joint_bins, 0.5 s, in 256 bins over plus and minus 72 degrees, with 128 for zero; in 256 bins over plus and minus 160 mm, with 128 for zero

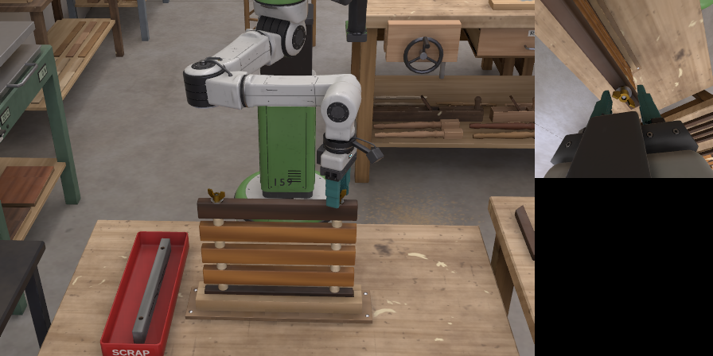R joints 31 90 -84 109 93 -95 -168, 832 145 1069, -1 0 -100, -92 39 1, 47. Torso joints 456. Base. Camera 2205 87 1967, -85 -6 -53, -6 100 -2

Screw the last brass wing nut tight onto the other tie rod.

128 128 128 128 128 128 126 19 128 128 128 128
